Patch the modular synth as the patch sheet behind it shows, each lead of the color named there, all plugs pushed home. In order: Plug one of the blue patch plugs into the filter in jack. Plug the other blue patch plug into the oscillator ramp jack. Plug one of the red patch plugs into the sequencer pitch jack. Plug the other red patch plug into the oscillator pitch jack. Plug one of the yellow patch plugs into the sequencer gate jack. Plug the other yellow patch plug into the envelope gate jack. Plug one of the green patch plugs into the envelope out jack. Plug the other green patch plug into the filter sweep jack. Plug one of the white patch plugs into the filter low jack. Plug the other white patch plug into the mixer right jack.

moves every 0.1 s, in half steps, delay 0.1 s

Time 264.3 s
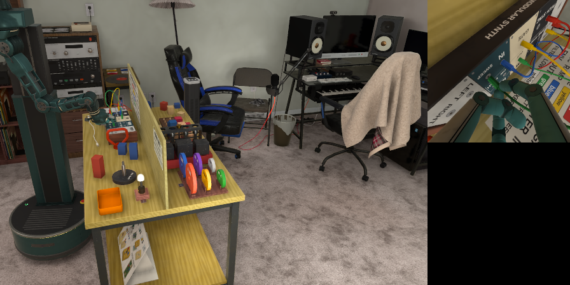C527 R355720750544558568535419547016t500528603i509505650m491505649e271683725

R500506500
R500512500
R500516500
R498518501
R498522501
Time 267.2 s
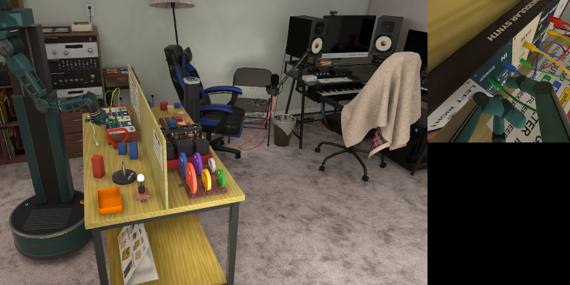C527 R355721750544558568535419547032t500528603i520511651m481511651e271683725

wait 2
Rt500501501
Rt500501502
Rt500501502
R499498496t500500502
R490484484
R478472468502500499500t500500501
R466464448505500496500
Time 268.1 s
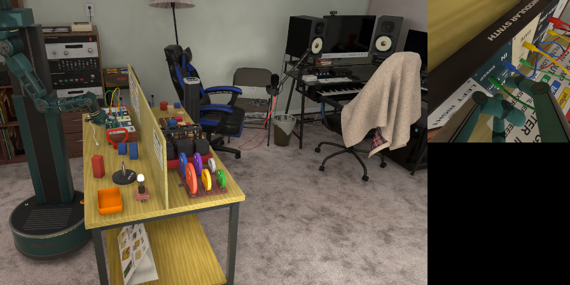C527 R354720749544558568535419547032t500529606i519511652m481511652e270683725

R458466437507500495500
R453472430509500495500
R454480432511500494500
R462488442511500494500
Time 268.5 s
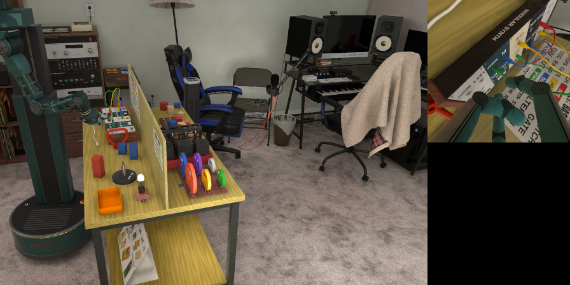C527 R346713737546554570533416543032t500529607i519511652m481511652e264685721

R470494453509500495500
R484498474
hold
R500500500
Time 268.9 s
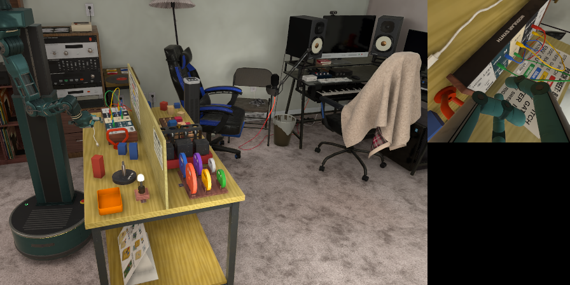C527 R340711727548548573530412538032t500530607i519511652m481511652e260686718

hold
R500500500
R497504499489496500500
R497510499478492499500
